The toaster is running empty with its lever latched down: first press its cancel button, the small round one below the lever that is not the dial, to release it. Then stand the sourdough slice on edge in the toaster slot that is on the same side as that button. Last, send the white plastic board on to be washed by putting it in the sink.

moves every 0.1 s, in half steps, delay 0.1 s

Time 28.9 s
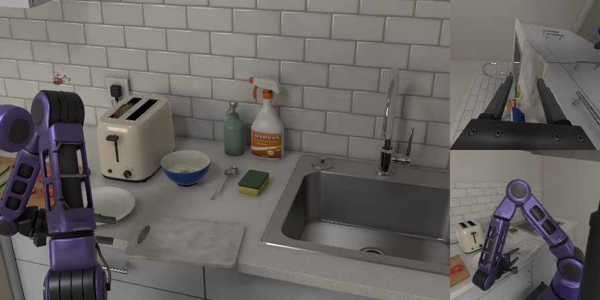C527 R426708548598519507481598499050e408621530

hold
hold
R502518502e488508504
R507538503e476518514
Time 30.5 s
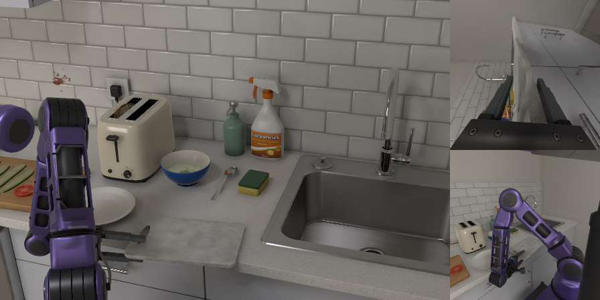C527 R444723550598519507481598499050e410627538

R500500500500500500460
R500500500500500500460
R500500500500500500472
hold
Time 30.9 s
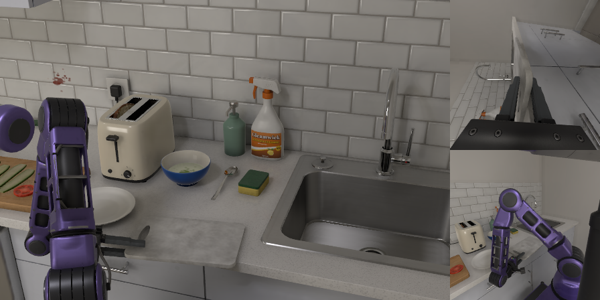C527 R444722550598517507483598499018e410628538

hold
R500500500
R500484500
R500464500
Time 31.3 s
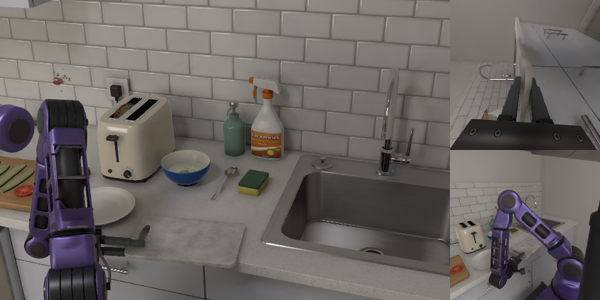C527 R444721550599515506485599499016e410628538

R504444501
R509432505
R520426511
R531424515
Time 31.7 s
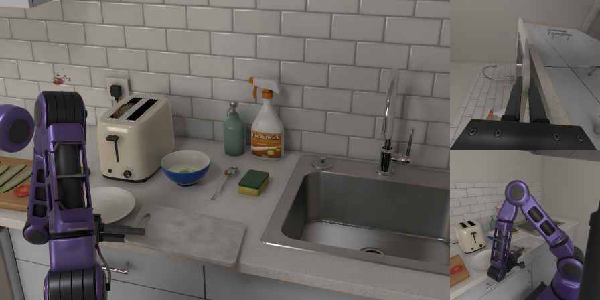C527 R446709551598518506482598499011e415616524

R532428513
R526442512
R515464508
R507486503
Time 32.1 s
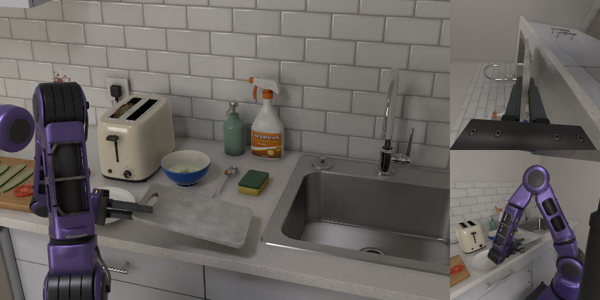C527 R452696554598521507479598498011e419608511

hold
hold
R514496510501502496500
R530494522504504497500
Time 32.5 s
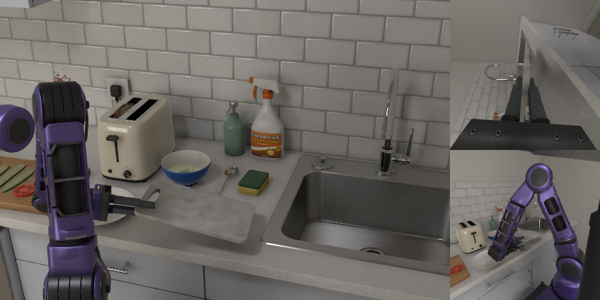C527 R452696554598521506479598498011e419608511

R550492535503508495500
R564488545505510495500
R577488555506510497500e533512527
R586488557506508497500
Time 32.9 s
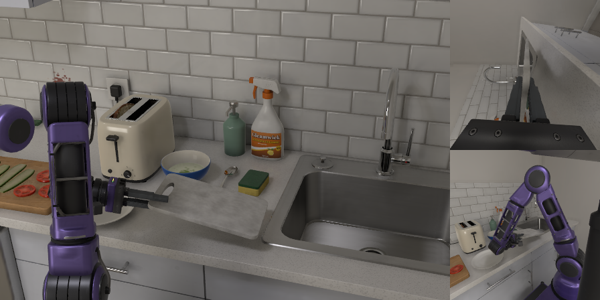C527 R466694564598522500478598502011e424610514

R592488556504508497500
R594490554504508499500
R599492547506508499500
R602494541504506499500
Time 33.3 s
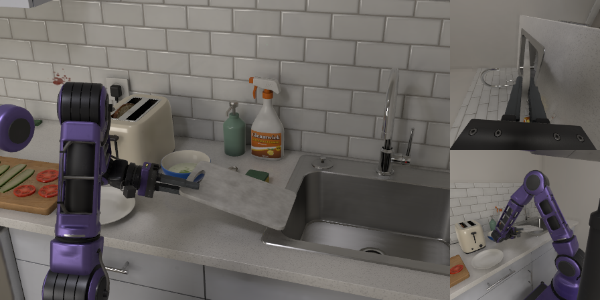C527 R484693575597524496476597506011e431612519

R603496534504502501500
R604498530504500501500
R606500528504502501500
R605502526502502502500
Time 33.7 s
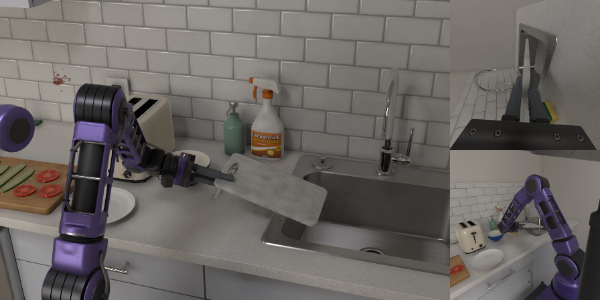C527 R509693583595530494471595509011e439615521

R607502526502500502500
R607500524504500501500e549524515
R605502524504500501500
R607506522502500502500
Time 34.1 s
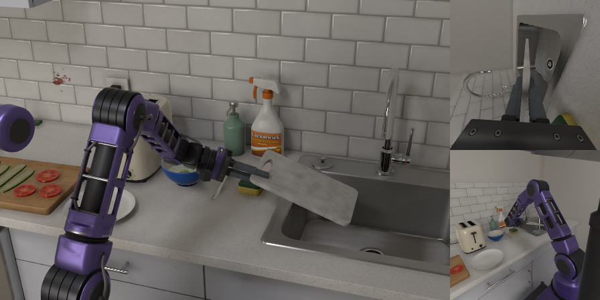C527 R529695587594534494467594511011e449620524

R606510520503500504500
R605516514505500503500
R603522508505498503500
R598528503505500503500
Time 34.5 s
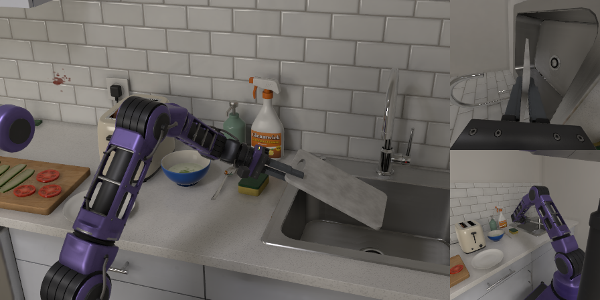C527 R554699591591541495460591512011e460627527

R595534497505500503500
R590540496505500503500
R590544492503500506500
R588546490503500506500e561554501
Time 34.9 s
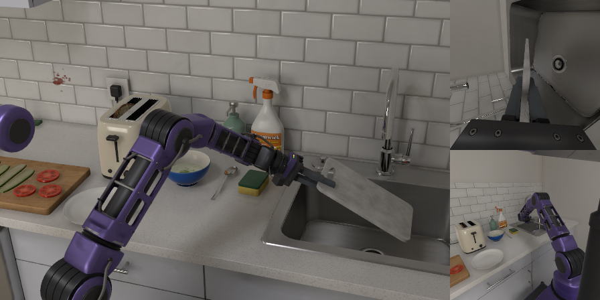C527 R574709589588547496453587514011e472637529

R581546489505500503500
R571546489505500503500
R556544493504500501500
R543542493504498499500
